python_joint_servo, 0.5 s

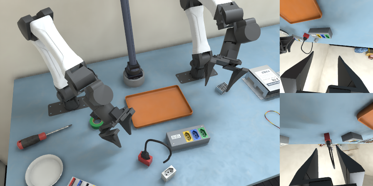R joints 26 -20 141 10 80 -9, 341 -138 882, 58 48 -66, -64 77 -1, 56. L joints -1 -39 131 45 60 -19, 287 231 966, 60 -49 -63, 55 83 -12, 75. Camera 744 -199 1554, -64 20 -74, 31 95 -1
right.servo_j([0.453, -0.342, 2.466, 0.177, 1.397, -0.163])
right.gripper.move(0.056)
left.servo_j([-0.019, -0.683, 2.288, 0.784, 1.043, -0.336])
left.gripper.move(0.075)

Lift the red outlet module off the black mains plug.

right.servo_j([0.472, -0.189, 2.461, 0.022, 1.397, -0.157])
left.servo_j([-0.018, -0.683, 2.287, 0.784, 1.043, -0.336])
